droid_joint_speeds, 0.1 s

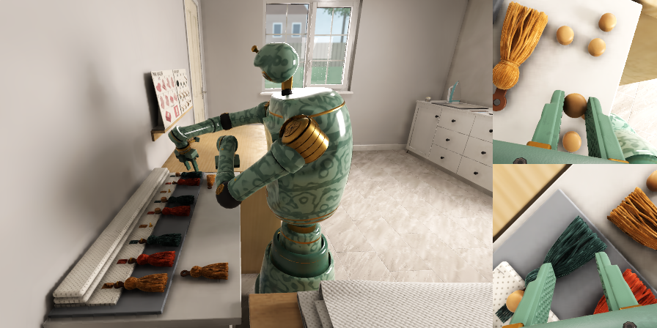R joints 80 41 -79 88 122 -137 39, 507 -297 851, -18 -30 -94, -85 52 0, 43. L joints 55 -10 -75 97 73 -102 -141, 324 -214 850, 5 -47 -88, -99 -11 1, 23. Torso joints 272. Base. Camera 272 896 1350, -3 -93 -37, -100 4 -1

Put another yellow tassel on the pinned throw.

[0.16, 0.03, -0.23, -0.10, 0.38, 0.24, 1.05, 0.61, -0.10, 0.67, 0.24, 0.69, -0.02, -0.35, 0.67, 1.00, -0.005, 0.000, 0.000, 0.00]
